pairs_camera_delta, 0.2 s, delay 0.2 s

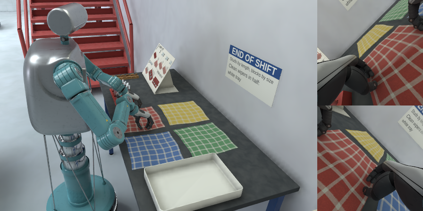R -87 127 1448, -1 87 50, 94 -16 30, 20, tips 16 33 122, 21 65 124, 4 71 124. L -160 25 1626, 0 87 49, -94 16 -29, 18, tips 16 -34 122, 21 -63 124, 4 -70 124. Base. Camera 834, 2 -87 -49

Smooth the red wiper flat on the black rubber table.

R: position x=+0 y=+0 z=+0 grip=+23 thumb thumb_x=-1 thumb_y=-17 thumb_z=+3 index index_x=+0 index_y=+9 index_z=+2 middle middle_x=+0 middle_y=+4 middle_z=+2 | L: grip=+1 thumb thumb_x=-1 thumb_y=+2 thumb_z=+1 index index_x=+0 index_y=+0 index_z=+1 middle middle_x=+0 middle_y=+4 middle_z=+1 | base forward=+0 left=+0 turn_left=+0.0
